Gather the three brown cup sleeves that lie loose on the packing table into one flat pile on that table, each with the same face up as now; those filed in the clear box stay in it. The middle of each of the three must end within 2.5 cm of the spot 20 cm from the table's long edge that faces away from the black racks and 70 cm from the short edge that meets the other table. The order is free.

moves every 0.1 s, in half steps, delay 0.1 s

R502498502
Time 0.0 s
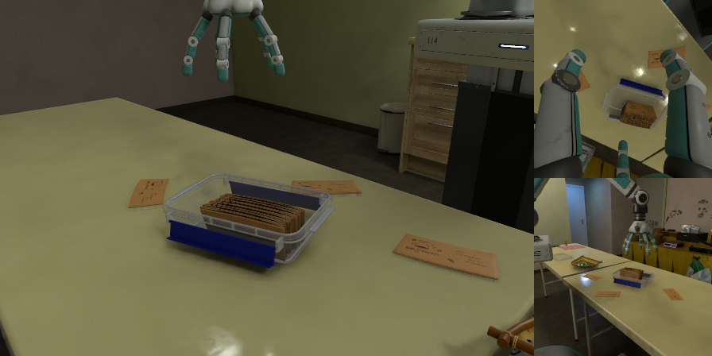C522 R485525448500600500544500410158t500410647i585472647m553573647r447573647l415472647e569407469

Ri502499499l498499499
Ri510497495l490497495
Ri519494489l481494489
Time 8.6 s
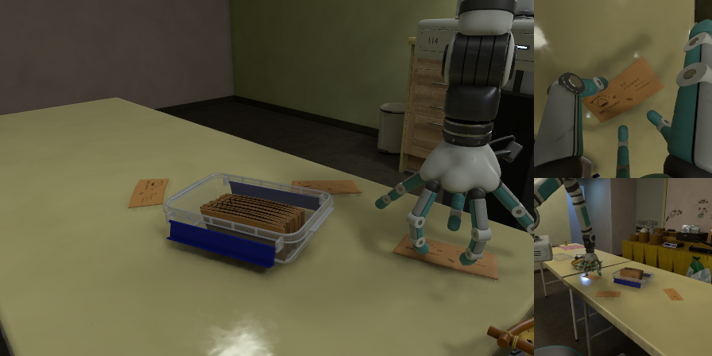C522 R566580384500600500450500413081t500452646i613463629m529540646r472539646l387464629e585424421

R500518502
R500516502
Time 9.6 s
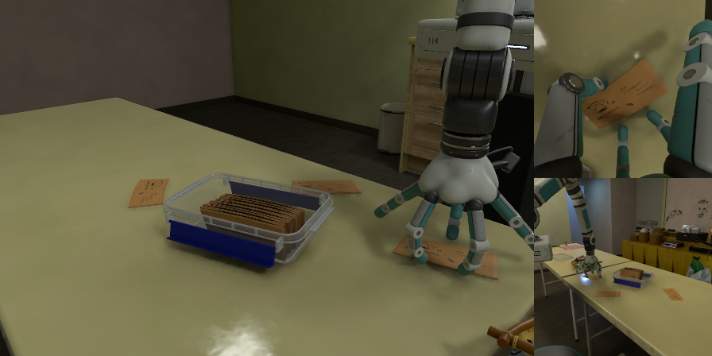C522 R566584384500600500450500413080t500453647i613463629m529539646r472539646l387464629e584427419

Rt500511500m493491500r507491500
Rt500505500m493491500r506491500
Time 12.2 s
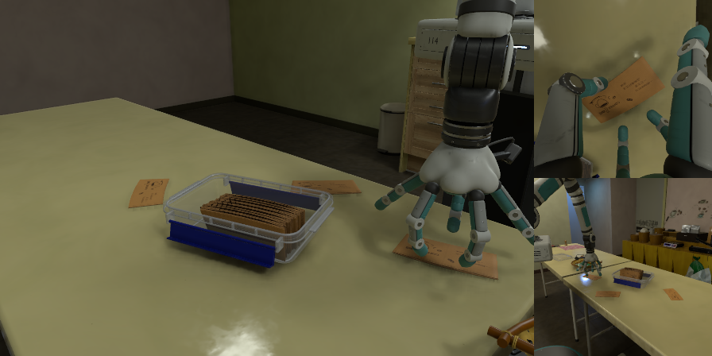C522 R566581384500600500450500413082t500452647i609465632m529539647r471540647l387463629e585424421

R500514502
hold
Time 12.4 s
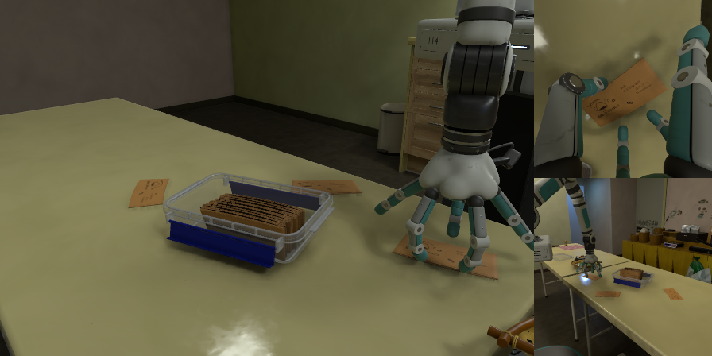C522 R566583384500600500450500413082t500452647i609465632m529539647r471540647l387463629e584427419

hold
hold
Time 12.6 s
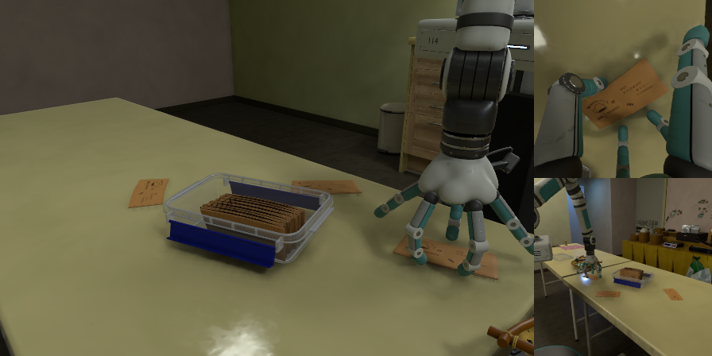C522 R566584384500600500450500413082t500452647i609465632m529539647r471540647l387463629e584427419

Rt500502500m499499500r501499500
Rt500505500m497496500r503496500
R502500502t500508500m495493500r505493500
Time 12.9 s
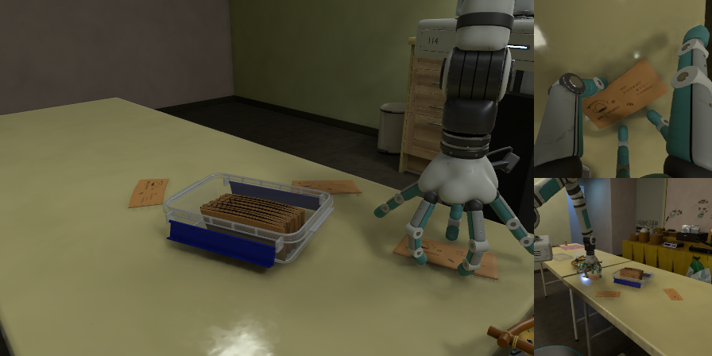C522 R566584384500600500450500413080t500452647i609465632m528539647r471540647l387463629e584427419

Rt500510500m494491500r506491500
Rt500511500m493490500r507490500
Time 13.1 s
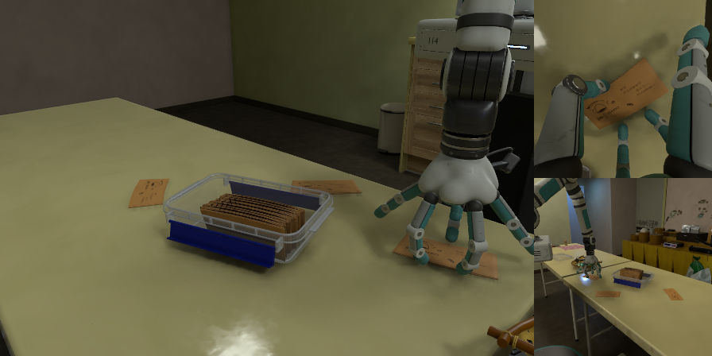C522 R566584384500600500450500413070t500458647i609465632m525535647r474536647l387463629e584427419

Rt500506500m497495500r503495500
Rt500505500m496495500r503495500
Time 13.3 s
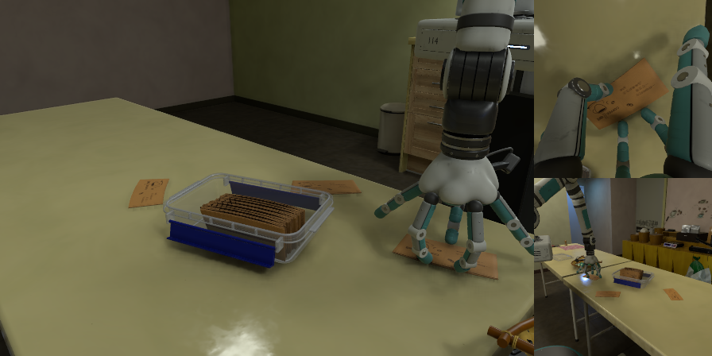C522 R566584384500600500450500413057t500464647i609465632m522530647r478530647l387463629e584427419

Rt500503499i503499497m498498499r502498499
Rt500506498i501499499m496495498r504495498l504501503
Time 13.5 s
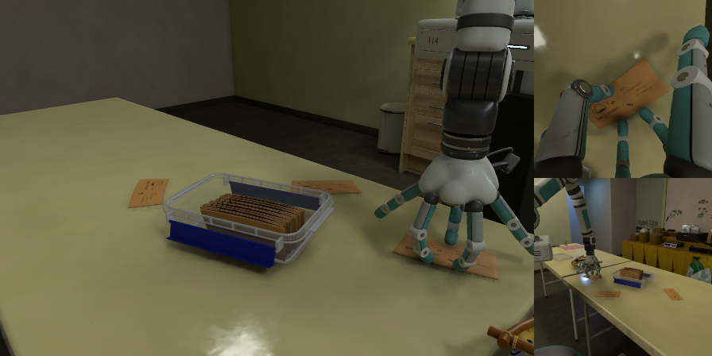C522 R566584384500600500450500413053t500466647i609465632m520528647r479528647l387463629e584427419

Rt500501500i503499497m499499500r502498500l500501500
Rt500502499m499498499r501498499l500500501
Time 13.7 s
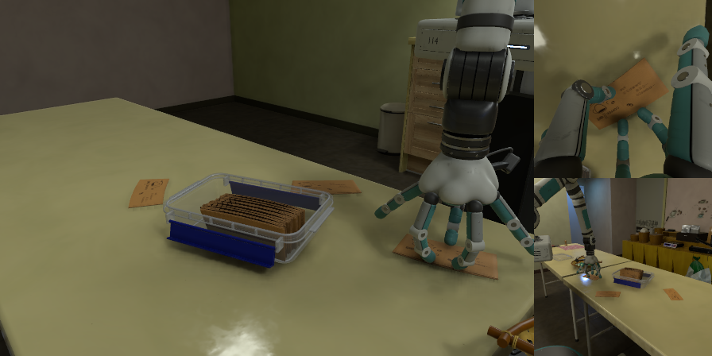C522 R566584384500600500450500413046t500470646i609464632m518525646r481525646l390464631e584427419

Rt500498501i504499496m501501501r500501501l498499498
hold
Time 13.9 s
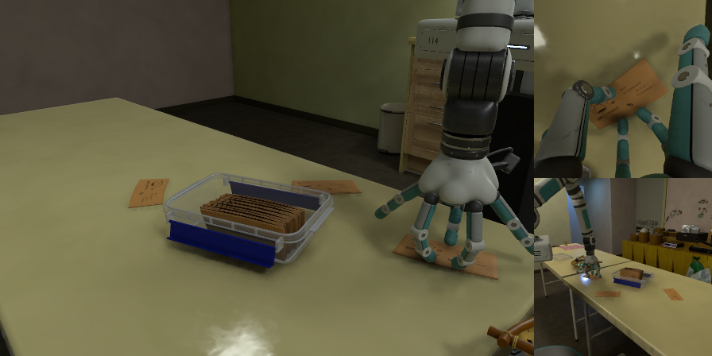C522 R566584384500600500450500413046t500470646i610464632m518525646r482525646l387464629e584427419

hold
Rt500496500m502503500r498503500l496499497
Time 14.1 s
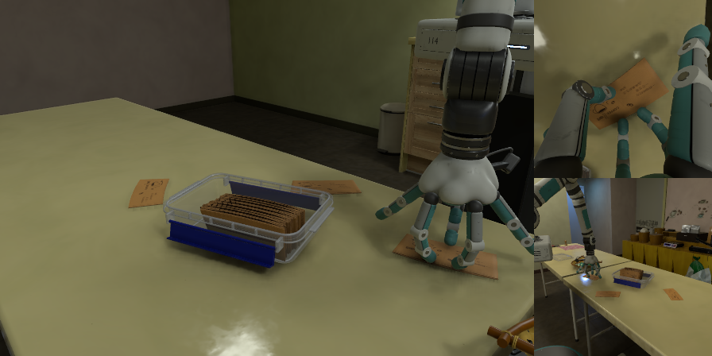C522 R566584384500600500450500413048t500468646i610464632m519526647r481526647l390464632e584427419

Rt500493500m504506500r496505500l496499496
R500498504t500490500m506508500r494508500
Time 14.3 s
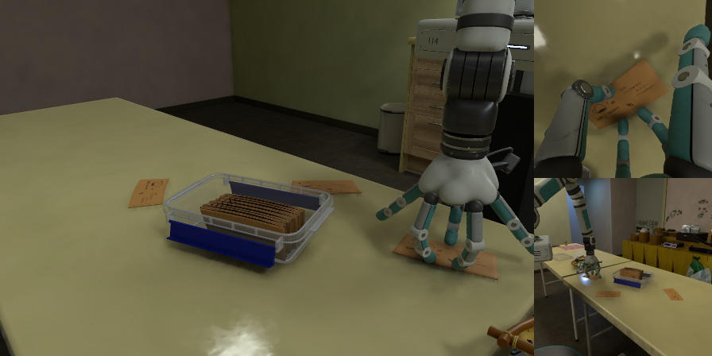C522 R566584384500600500450500413053t500465646i610464632m520528647r480528647l388463630e584427419

Rt500489500m507509500r493509500l499500499
Rt500489500m507509500r493509500
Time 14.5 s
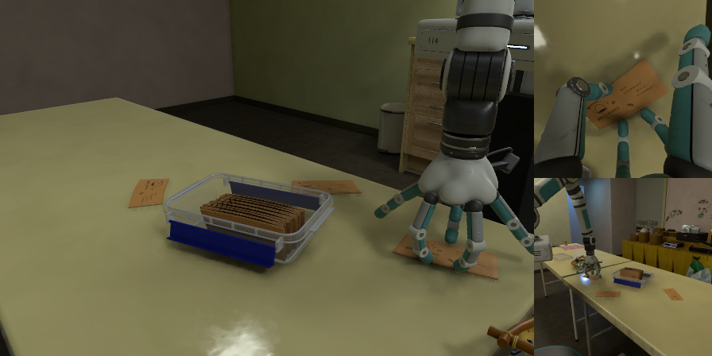C522 R566584384500600500450500413063t500460647i610464632m523532647r477532647l387463629e584427419

hold
hold
